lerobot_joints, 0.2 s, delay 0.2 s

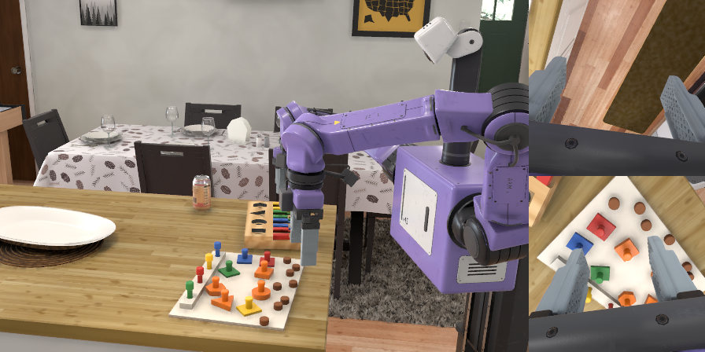R joints 134 85 67 128 -27 -131 52, 367 -328 231, 0 0 -100, -64 77 0, 59. L joints 170 27 22 107 -3 -88 54, 442 222 304, 0 0 -100, 0 100 0, 94. Torso joints 827. Base. Camera 659 1235 757, -13 -95 -29, -99 13 2
{"right_j1.pos": 133.7, "right_j2.pos": 85.0, "right_j3.pos": 67.1, "right_j4.pos": 127.9, "right_j5.pos": -26.5, "right_j6.pos": -130.9, "right_j7.pos": 52.2, "right_grip.pos": 63, "left_j1.pos": 169.6, "left_j2.pos": 26.5, "left_j3.pos": 22.1, "left_j4.pos": 107.5, "left_j5.pos": -3.5, "left_j6.pos": -88.5, "left_j7.pos": 54.1, "left_grip.pos": 100, "t1.pos": 826.8, "forward.pos": 0.0, "left.pos": 0.0, "turn_left.pos": 0.0}

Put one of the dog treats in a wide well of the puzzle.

{"right_j1.pos": 124.9, "right_j2.pos": 89.6, "right_j3.pos": 61.2, "right_j4.pos": 132.0, "right_j5.pos": -47.4, "right_j6.pos": -115.4, "right_j7.pos": 21.0, "right_grip.pos": 53, "left_j1.pos": 169.6, "left_j2.pos": 27.6, "left_j3.pos": 22.4, "left_j4.pos": 107.8, "left_j5.pos": -4.2, "left_j6.pos": -89.3, "left_j7.pos": 55.0, "left_grip.pos": 100, "t1.pos": 826.5, "forward.pos": -0.1, "left.pos": 0.0, "turn_left.pos": 0.0}
